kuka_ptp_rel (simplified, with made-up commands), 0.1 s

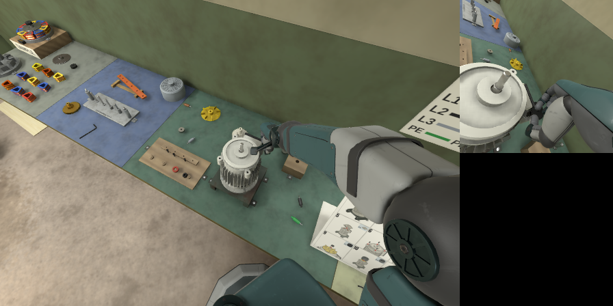R joints -64 25 111 6 0, 294 512 1006, 0 0 -100, 44 90 0, 5, tips 17 32 107, 18 61 108, 7 44 74. Torso joints 671. Base. Head 58 58. Camera -23 232 1609, 28 45 -85, 85 -53 0

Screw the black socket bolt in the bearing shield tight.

PTP_REL {A1 -0.49, A2 0.12, A3 -0.21, A4 0.19, A5 -0.02}
SET_base({forward 0.1, left 0.0, turn_left -0.04})
